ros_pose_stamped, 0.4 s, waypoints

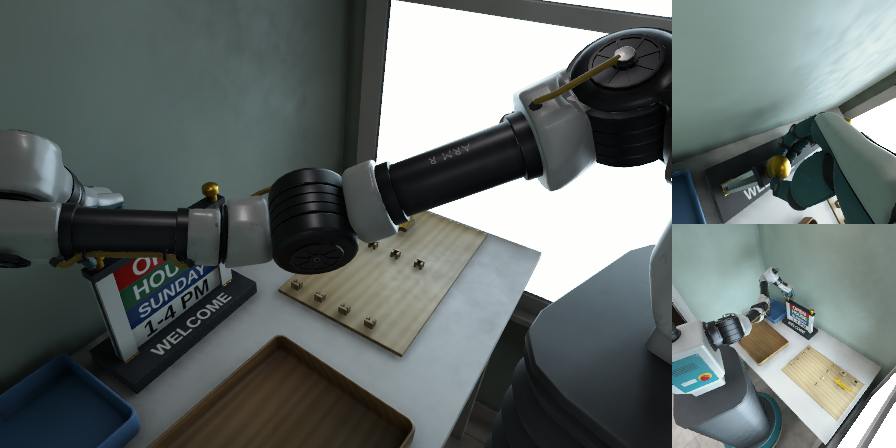R 447 -631 257, 0 -1 -100, -55 -84 1, 21, tips 12 28 124, 24 65 125, 6 64 124, -10 43 56, -22 42 51. Base. Camera 478 -3 698, -49 -65 -58, -81 58 3
pose: {position: {x: 0.4470, y: -0.6314, z: 0.2568}, orientation: {x: 0.958, y: -0.285, z: 0.000, w: 0.004}}
gripper: {position: 0.0209}
thumb: {thumb_x: 0.0123, thumb_y: 0.0284, thumb_z: 0.1238}
index: {index_x: 0.0236, index_y: 0.0649, index_z: 0.1248}
middle: {middle_x: 0.0057, middle_y: 0.0636, middle_z: 0.1243}
ring: {ring_x: -0.0098, ring_y: 0.0426, ring_z: 0.0562}
little: {little_x: -0.0218, little_y: 0.0416, little_z: 0.0511}
base: {forward: 0.0000, left: 0.0000, turn_left: 0.000}

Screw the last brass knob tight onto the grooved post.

pose: {position: {x: 0.4477, y: -0.6322, z: 0.2556}, orientation: {x: 0.986, y: -0.169, z: -0.003, w: -0.002}}
gripper: {position: 0.0283}
thumb: {thumb_x: 0.0124, thumb_y: 0.0234, thumb_z: 0.1240}
index: {index_x: 0.0237, index_y: 0.0699, index_z: 0.1249}
middle: {middle_x: 0.0062, middle_y: 0.0686, middle_z: 0.1245}
ring: {ring_x: -0.0106, ring_y: 0.0430, ring_z: 0.0559}
little: {little_x: -0.0214, little_y: 0.0416, little_z: 0.0511}
